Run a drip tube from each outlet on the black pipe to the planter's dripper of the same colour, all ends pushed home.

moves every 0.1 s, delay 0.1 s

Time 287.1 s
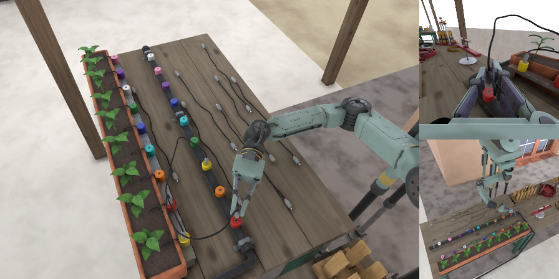C551 R520684340472512405404499528011e623684426

hold
hold
hold
R500506500
R500511500
R500512500
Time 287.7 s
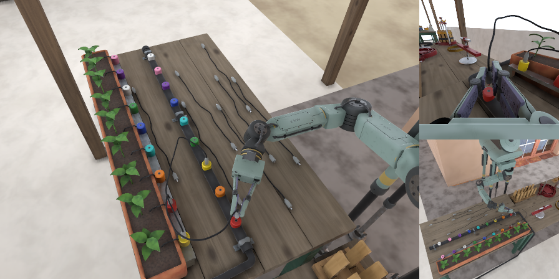C551 R520685340472512405404499528011e623684426

R500510500
R500509500501501500500
R499509500
R500509500502500500500
R499513500503500499500
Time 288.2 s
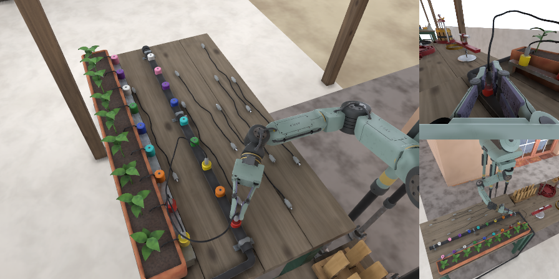C551 R520690340471512405404498529011e624687425

R499516499504500498500
R499518499504500498500
R499519499
R499517499504500498500
R499518499
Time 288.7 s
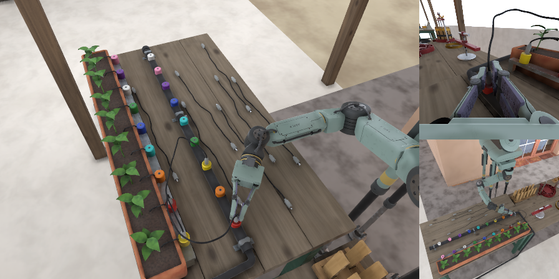C551 R520691340471513405404498529011e623688425

hold
hold
R499511500503499498500
R499505500501499499500
R499501500500499499500
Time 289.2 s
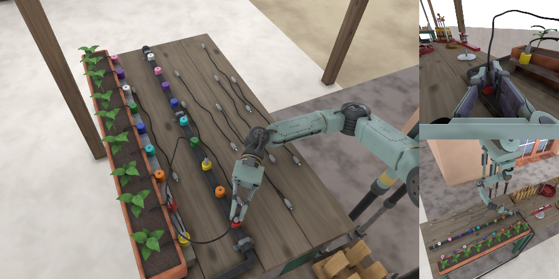C551 R520691340471512405404498529011e624688425

R499499500
R500498500
hold
hold
R500500500
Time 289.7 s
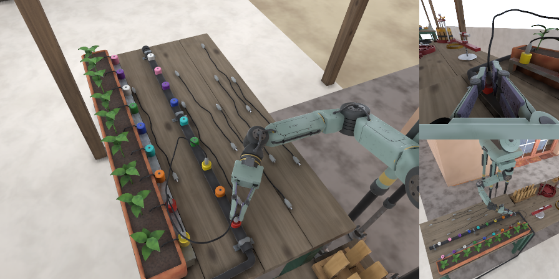C551 R520691340472513405404499528011e623688425

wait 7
R500500500500500500510
hold
hold
hold
R501500502
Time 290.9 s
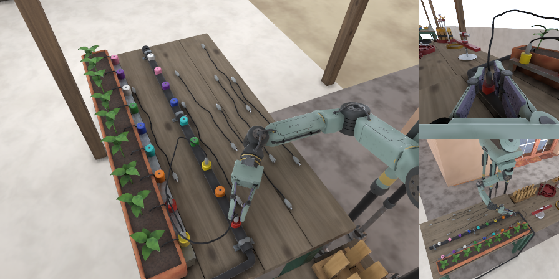C551 R520691340472513405404499528021e623688425

R502499508
R504495518501500501500
R503489535507500502500
R501483549517500504500
R494482559531499506500
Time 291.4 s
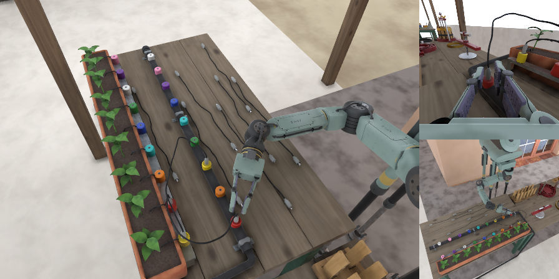C551 R521689347472516405404496528021e626685426

R486483565543496508500e489412510
R480487565548493508500e477410500
R476490567548491506500e471419490
R475494567545489504500
R474495568542487502500
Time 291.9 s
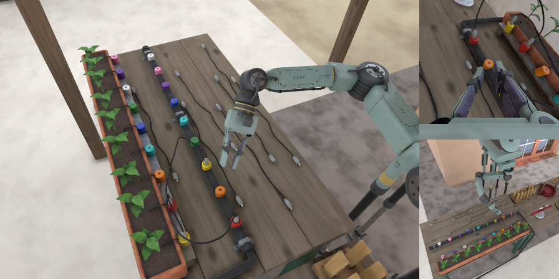C551 R514682380473570434405470508021e620647429

R474497567539487499500
R473498568536487497500
R474501563530489497500
R477502556524490497500
R483504541515493498500
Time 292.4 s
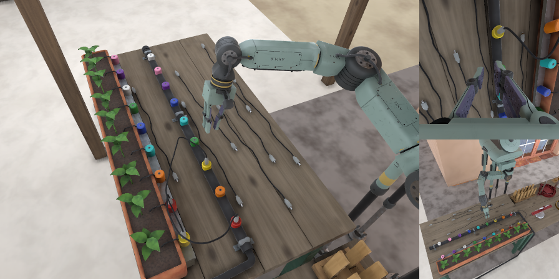C551 R501680414483597484407479469021e601630418

R489504525508496499500
R495504512
hold
hold
hold
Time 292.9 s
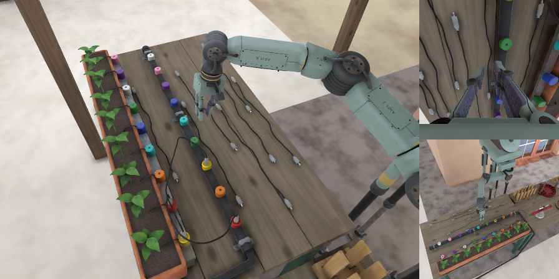C551 R496681426486599496409486460021e593631414

hold
hold
B500496500
B500489500
B500480500
B499473500
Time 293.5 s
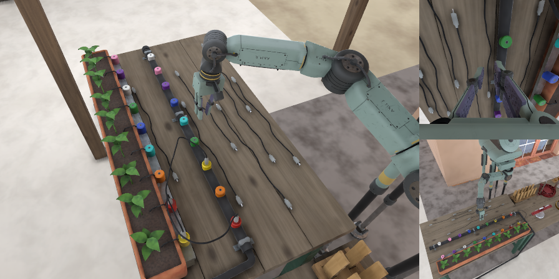C551 R495681428486599497409486460021e593631415

B499466500
B499462500
B500460500
B500459500
B499459500
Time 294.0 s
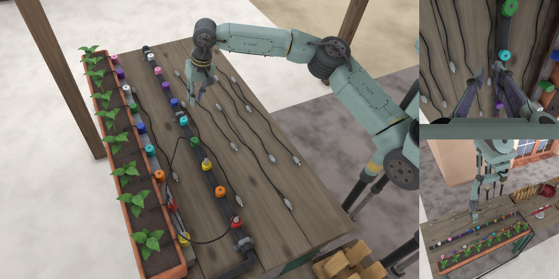C551 R488681445486599497409486460021e586631431

B499461500
B499464500
B500469500
B500475500
R500500500 B500483500
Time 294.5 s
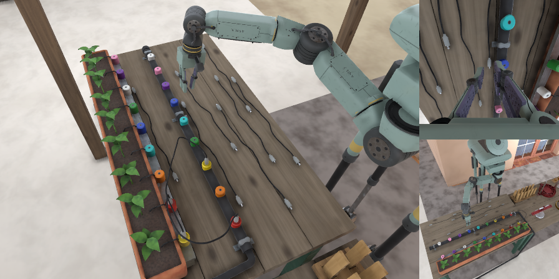C551 R480681462486599496409486460021e578631449

B500491500
hold
hold
hold
hold
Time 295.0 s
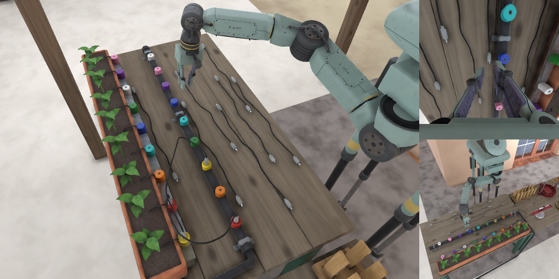C551 R479681465486599497409486460021e576631453

hold
R500504499
R499509497
R498519495500500499500
R498527494501500498500
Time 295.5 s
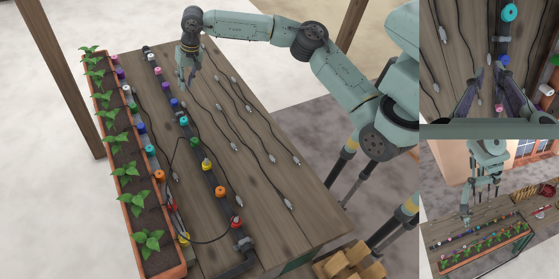C551 R479683464486599497409486460021e577632453

R498535493502499496500
R497538492503499495500
R497536493
R498532495501500498500
R499523498
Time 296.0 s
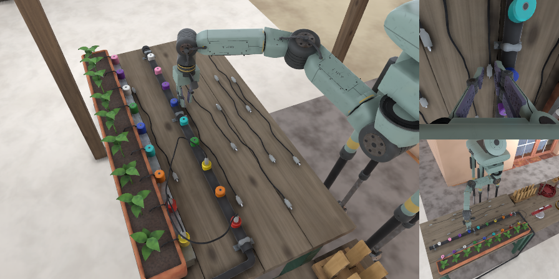C551 R478699461492600500409492459021e573638453

R499513499
R499506500
R500503500
hold
hold
R500502500500500500479
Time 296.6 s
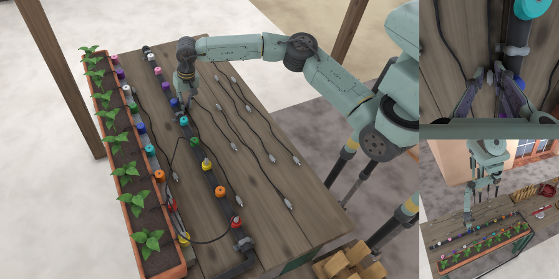C551 R477706461492600500409493459021e572641453

hold
hold
hold
hold
hold
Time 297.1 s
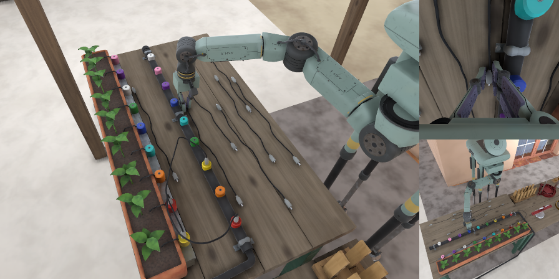C551 R477706461492600500409493459012e572641453

hold
hold
R499496500
R500488499
R501472496
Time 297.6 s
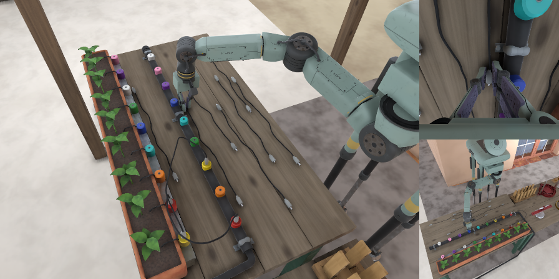C551 R477705461492600500409493459011e572641453

R501456490
R499445482499503500500
R498440472498506500500
R496442464492510502500
R494442456481513505500
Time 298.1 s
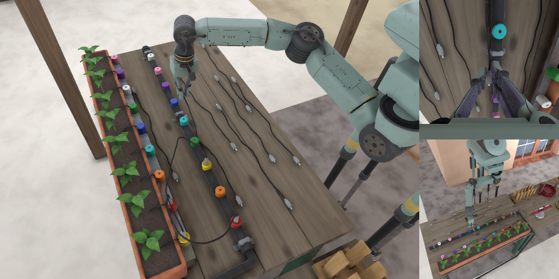C551 R477681452491600498407491465011e572631450

R493449452467514507500
R492454450456513509500
R492460452450512510500e514531522
R493466456450509509500e513538522
R495474464457506507500e512541519
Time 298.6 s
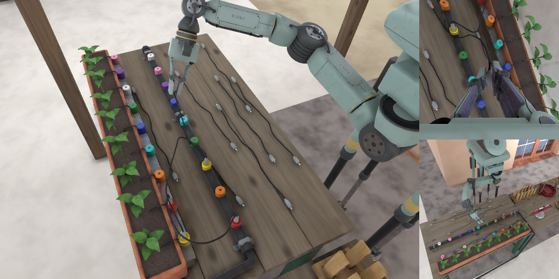C551 R473656427473578443405467501011e575632453

R496483475469503504500
R498491486483502503500
R499497494493501501500
R500499499498500500500
hold
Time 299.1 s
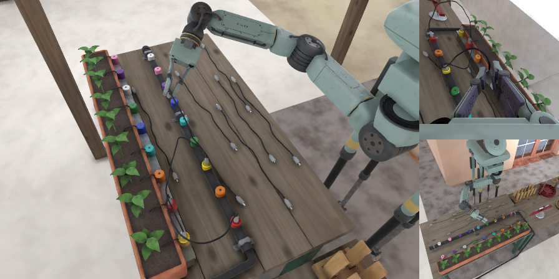C551 R472649418466549420408466518011e579646458

hold
hold
R500501500
R498504496498500500500
R494512485494500500500
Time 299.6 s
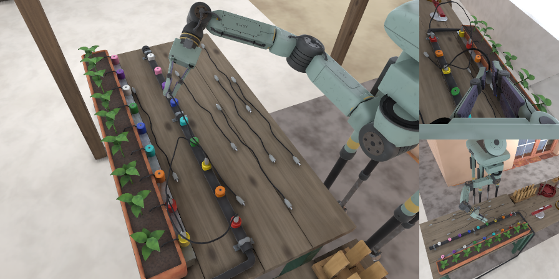C551 R472650418467549420408466517011e579646458

R489522467487499498500e491526498
R485533450481499496500e489536496
R485539438476499494500e486544493
R488540432474500492500e486551490
R492536435475500491500e490549488
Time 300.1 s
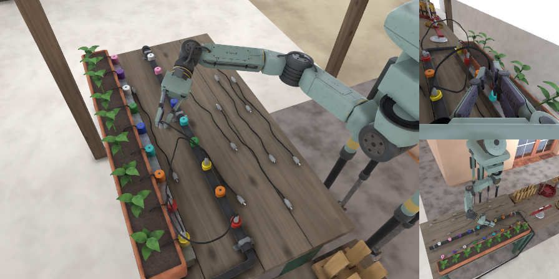C551 R466664396470526408405478524011e574660456

R496530443479501491500e492543488
R498521458485501492500e495531490
R500511476491501495500e498519494
R500504491e498508497
R500501499499500499500e501501500
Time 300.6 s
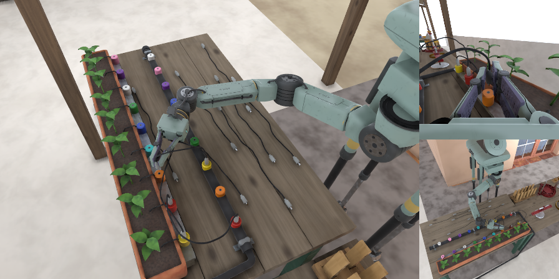C551 R464675373471503404404498529011e570679451

hold
hold
hold
hold
hold
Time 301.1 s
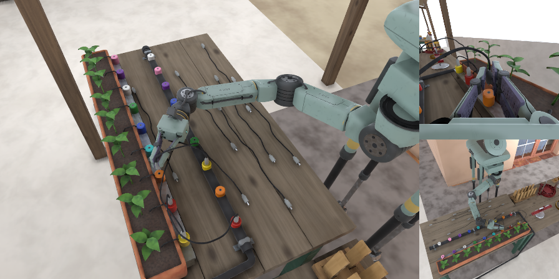C551 R464676374471503404404499529011e570679451

hold
hold
hold
hold
hold
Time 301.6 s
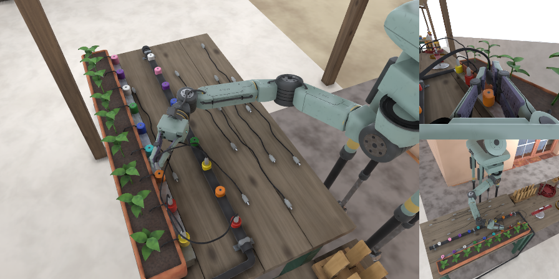C551 R464675374471503404404499529011e570679451

hold
R500505500
R500511500
R500513500
R500511500
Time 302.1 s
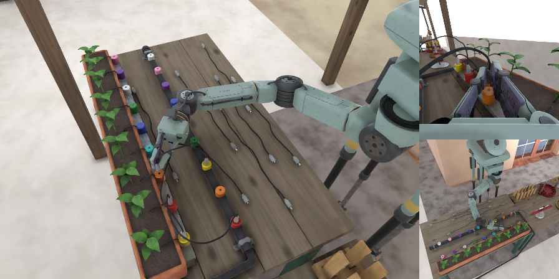C551 R464678374472503404404499528011e570680451

R500509500501500500500
R500509499
R499511499502500500500
R499515499503500499500
R499519499504500498500
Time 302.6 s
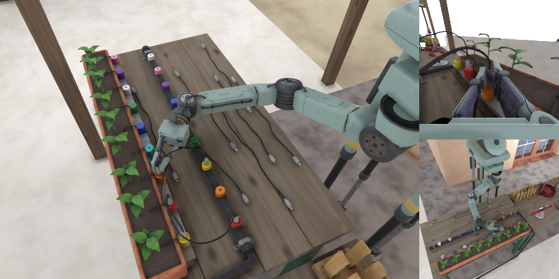C551 R464681373472503404404498528011e570682450

R499523499504500498500
R499525499505500498500
R499525499
R499521499
hold
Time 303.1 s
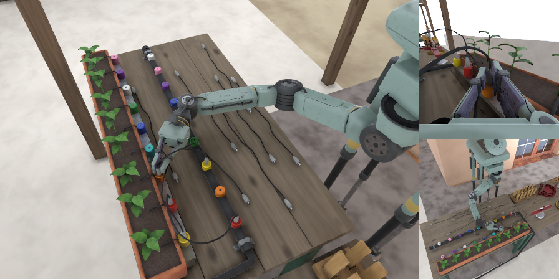C551 R464683373471503404404497529011e570683449

hold
hold
R499513499503500498500
R499505500500499498500
R499501500
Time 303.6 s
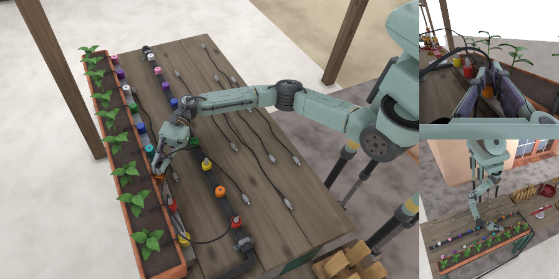C551 R464683373471502404404497529011e570684449

R500499500500500499500
R500498500
hold
hold
R500498500500500500510
R500498500500500500509
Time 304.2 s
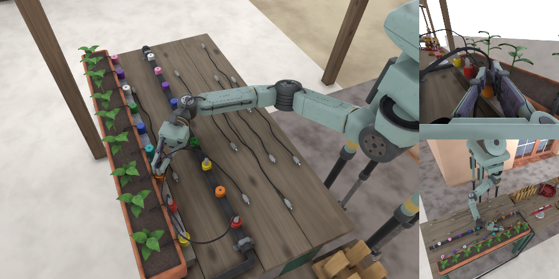C551 R464683373471503404404498529011e571684450

hold
R500501500
hold
hold
R501500504
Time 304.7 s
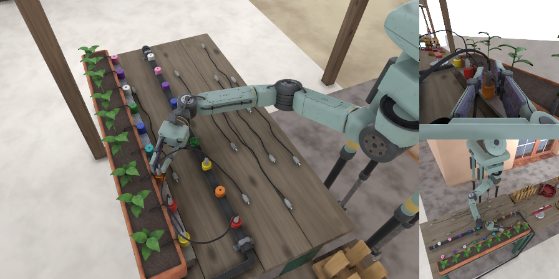C551 R464682374471503404404498529020e570683450

R503500510
R506493520499499497500e507493507
R509481528498499492500e509482512
R509471528495498480500e506471512
R508469517491496464500e497464507
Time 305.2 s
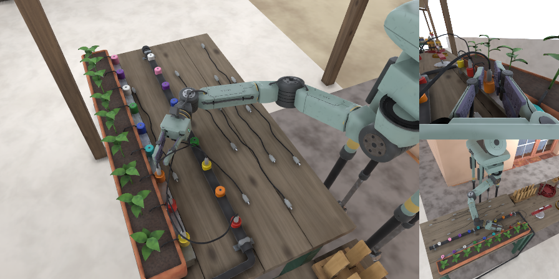C551 R466679381472503404404503528020e573680452

R505471506489495452500
R502472500490495448500
R502471499491495447500
R502471497492495447500
R502469495493496446500e486461489
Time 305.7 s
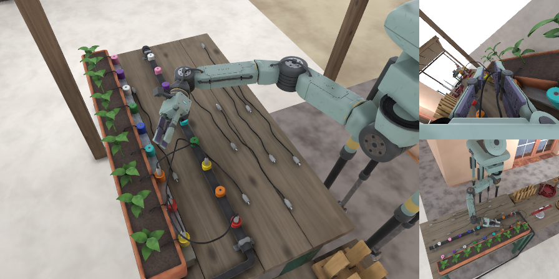C551 R469664385483505402434574515020e570661453

R501467492495496446500e487461486
R501464491497496446500e486460482
R501461489498496446500
R501455487499497448500
R502451484500498453500
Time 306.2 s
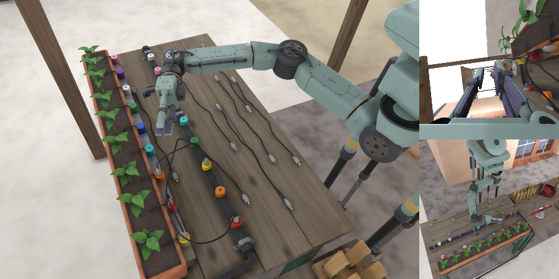C551 R470646381496507400522597506020e563642445

R502457486500498464500
R501469489500499477500
R500484494500500489500
R500493498500500496500
hold
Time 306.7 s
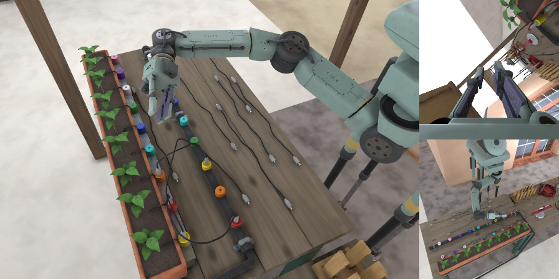C551 R470628375503508400570571508020e559630437

hold
hold
hold
hold
R501503498501499499500
R506510492503497496500
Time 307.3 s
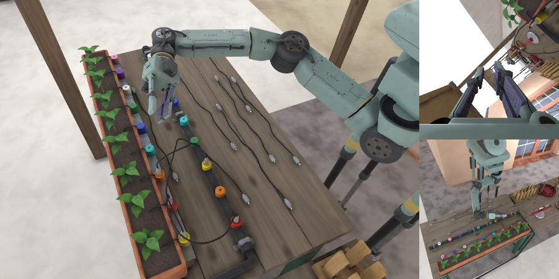C551 R470627375503508400570571508020e559630437

R513519485507495492500
R521530479511493488500e501500502
R529538475516491484500e501503503
R537546472520490482500e501505504
R545552471525489481500e501504503
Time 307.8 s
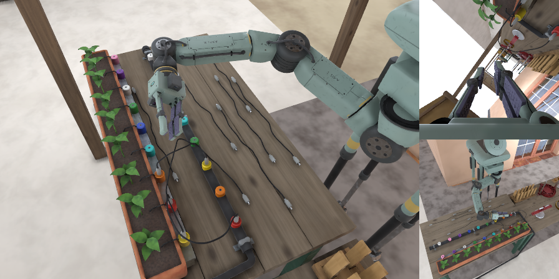C551 R478639367514521403579557524020e559630438

R551555473529490482500e501504503
R553556479532491484500e502503503
R555556486535492488500e501504503
R554554492537494493500e502504504
R550550498537496498500e502504504
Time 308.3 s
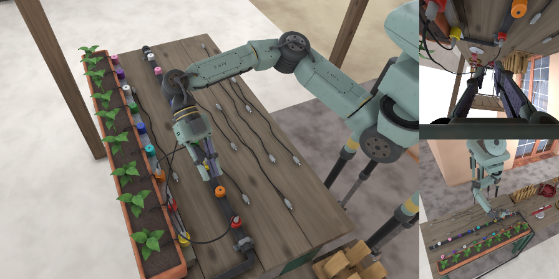C551 R504667355540557428583511554020e560633440

R541543503535499503500e501504503
R533537506532501508500e501505503
R526531507529503513500e502505504
R519524507524504516500e503503504
R512517506519505517500e502502503
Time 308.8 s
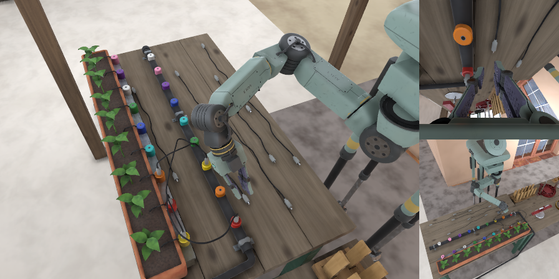C551 R524689356534590473584484552020e561635442

R508512505514505516500e502503503
R504508503510505515500e501504502
R502505501507504512500e501502502
R501502500504503509500e501501501
R501500500502501505500
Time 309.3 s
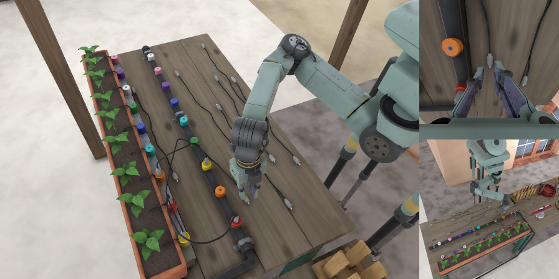C551 R528695358506600494591497542020e562637444

hold
R500500500
hold
hold
R499502502
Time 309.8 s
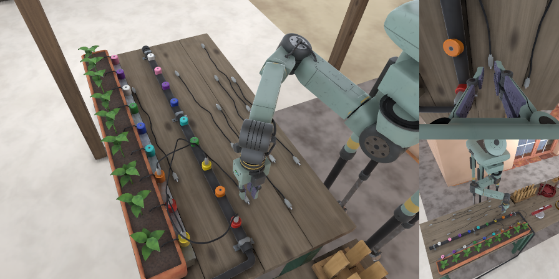C551 R529695358502600496591500541020e563636444

R499505505
R498511509500499500500
R497516512500498500500
R497521510
R498522506
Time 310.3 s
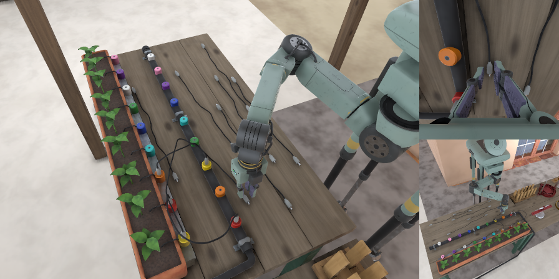C551 R528700362502600496590500543020e564639446

R499517503
R500509501
R501504500
R501502500
R500501500
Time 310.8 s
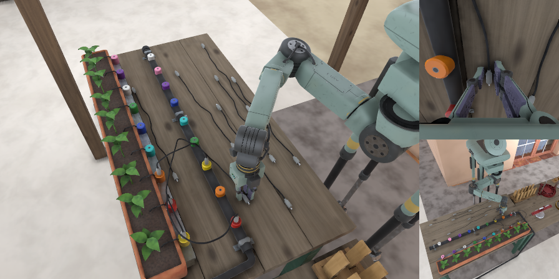C551 R527706363502600496590500543020e565642447

hold
hold
R500501500500500500480
hold
hold
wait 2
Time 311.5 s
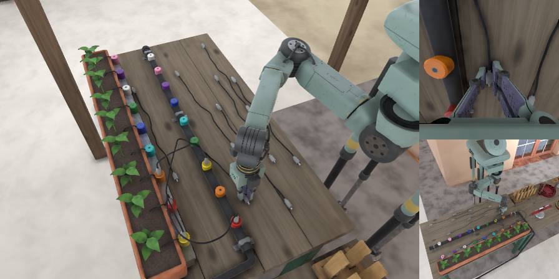C551 R527706363502600496590500543013e565642447

hold
hold
hold
R499496500
R499488501
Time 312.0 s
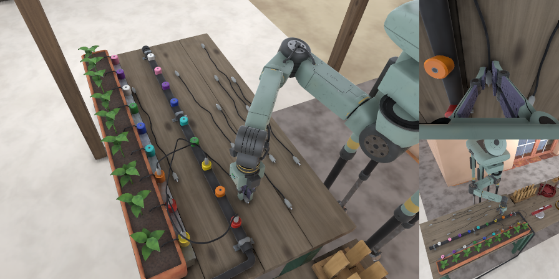C551 R527706363502600496590500543011e565642447

R496475504
R491461509e505486500
R483453514500490500500e504488500
R476452519500474501500e501494499
R473461521499460501500
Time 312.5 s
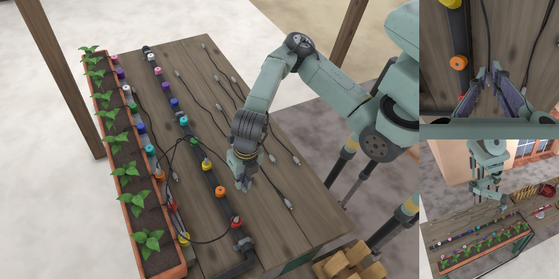C551 R523691367502600496588500547011e567637448

R473469521499451502500e498497497
R476477519499447502500e500491497
R478482517500448503500e499491496
R479485516498448504500e501495499
R479487515494448506500e502504503
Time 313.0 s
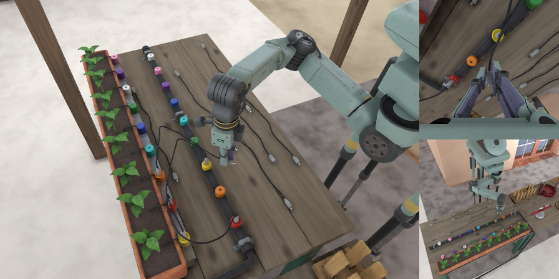C551 R511676377502600496526503597011e566635447

R480488515491448508500e508506509
R480489514487450511500e509514512
R481490513485452515500e510525515
R480491514482454518500
R480491514481457521500
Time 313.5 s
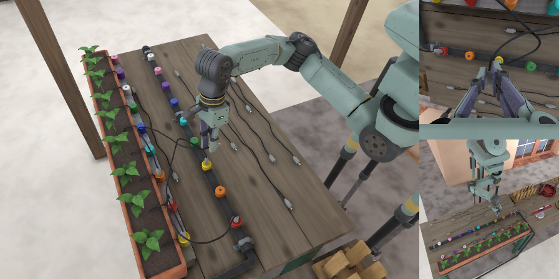C551 R501669384496597478441516579011e569640451

R481492512481464523500
R484493510483471521500
R489495508488482515500
R494497504493490509500
hold
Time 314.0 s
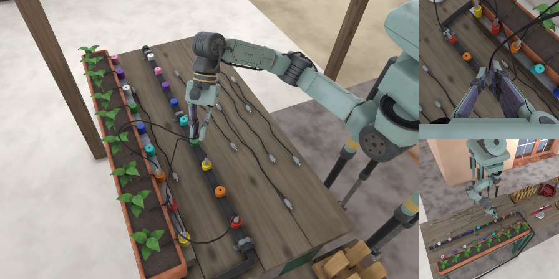C551 R492666390487583445404504529011e572660455

hold
R500500500
hold
hold
hold
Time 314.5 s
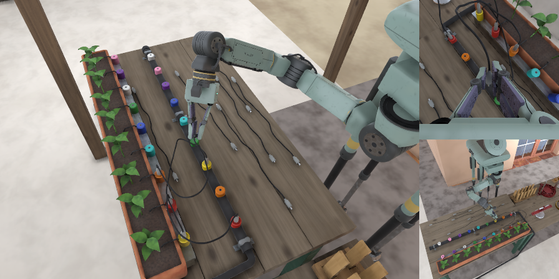C551 R491665390486581443403501525011e572661455

R501502498499499501500
R505507493495496502500e506505504
R512514486490492503500e516507510
R519520479484489503500e524510514
R525522474478489504500e531516516
